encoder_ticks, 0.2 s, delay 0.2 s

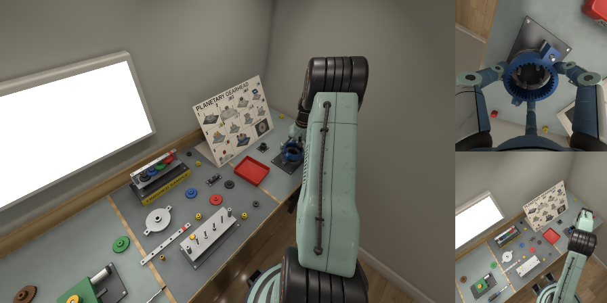R joints 59 44 84 10 47 -66, 283 -500 72, 1 0 -100, 100 2 1, 82, tips 0 -49 146, 41 25 146, -44 25 147. Torso joints 267. Base. Head -43 46. Camera 32 154 715, 50 -48 -72, -69 -73 0
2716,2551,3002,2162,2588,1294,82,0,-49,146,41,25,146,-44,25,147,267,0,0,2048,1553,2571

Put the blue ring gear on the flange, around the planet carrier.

2713,2561,3006,2164,2575,1293,68,0,-27,142,12,9,138,-12,11,140,267,0,0,2048,1554,2571
